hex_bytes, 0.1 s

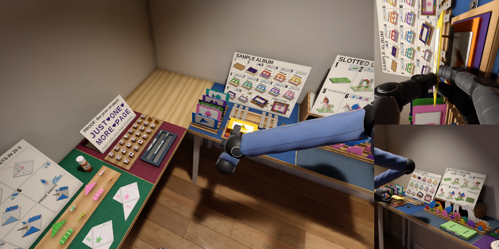R 254 731 595, 38 25 89, -9 97 -24, 0, tips 0 -11 176, 15 10 177, -15 9 178. Base. Camera 1588, 0 75 66, 100 0 0

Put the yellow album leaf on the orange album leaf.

7F77F980A800800800FFA800800800800800800800800800800800800
